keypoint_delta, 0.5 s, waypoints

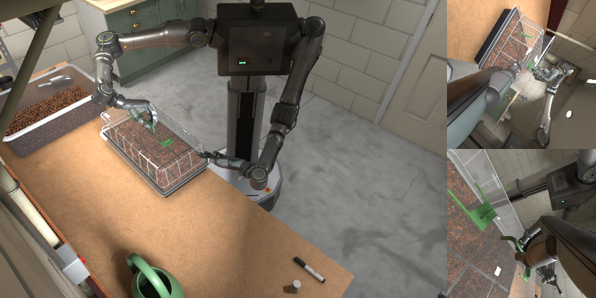R -336 997 1098, 43 83 -34, 70 -8 71, 2, tips 18 47 147, 25 65 148, 5 69 148, -14 63 145, -32 66 130. L -28 954 954, -41 -59 70, 67 -71 -20, 34, tips 67 -124 89, 31 -166 121, 5 -184 121, -21 -172 116, -48 -146 102. Camera 2075, 1 73 69, 100 -1 0

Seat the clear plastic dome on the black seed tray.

R500501500503501503497501497t499512496i500497499m500493497r500499500l500500500 L500500500497503501503497499t500500500i501497496m501500501r500500500
